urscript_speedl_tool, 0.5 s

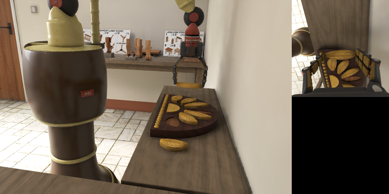R 197 251 984, 1 100 1, 97 0 -26, 108. Camera 1103, 0 31 95, 100 -2 0

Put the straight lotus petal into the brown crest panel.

speedl(in_tool([-0.220, 0.066, 0.002, 0.01, 0.00, -0.08]), a=5)
rq_move(65)
